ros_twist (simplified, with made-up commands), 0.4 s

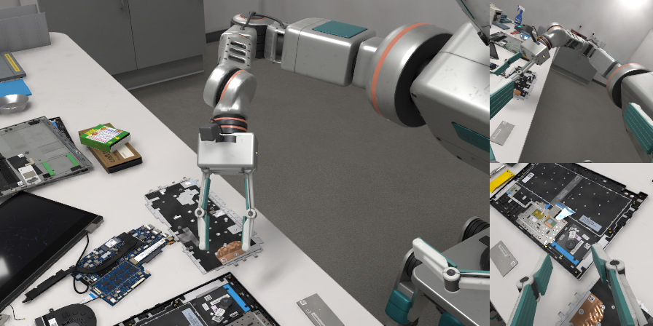R 667 -202 89, 39 54 -74, 78 -62 -4, 58. L 505 107 275, -8 -99 -7, -96 6 27, 144. Camera 989 398 662, -44 -73 -53, -85 53 -2

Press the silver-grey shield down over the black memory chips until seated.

right_twist: {linear: {x: -0.098, y: 0.142, z: -0.023}, angular: {x: 0.13, y: -0.10, z: 0.64}}
right_gripper: {position: 0.058}
left_twist: {linear: {x: 0.000, y: 0.000, z: 0.000}, angular: {x: 0.00, y: 0.00, z: 0.00}}
left_gripper: {position: 0.144}
